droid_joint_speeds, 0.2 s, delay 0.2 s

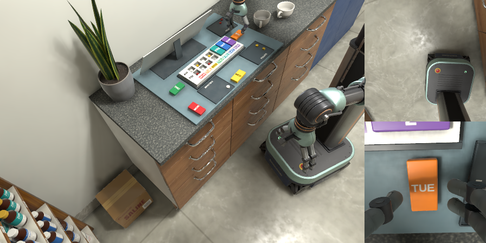R joints -32 62 107 54 -67 84, 298 -466 63, 0 0 -100, 37 -93 0, 48, tips 0 -33 145, 12 31 146, -12 32 146. L joints 21 1 87 1 -108 90, 522 241 125, 0 0 -100, 0 -100 0, 126, tips 0 75 145, 12 -74 147, -12 -74 147. Torso joints 932. Base. Camera 931 496 918, -14 -56 -82, -90 41 -13

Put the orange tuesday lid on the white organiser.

[0.05, -0.18, -0.10, -0.11, -0.03, -0.12, 0.62, 0.000, 0.000, 0.000, 0.000, 0.000, 0.000, 0.000, 0.000, 0.000, 0.00, 0.00, 0.00, 0.00, 0.00, 0.00, 0.00, 0.000, 0.000, 0.000, 0.000, 0.000, 0.000, 0.000, 0.000, 0.000, 0.000, 0.000, 0.000, 0.00]
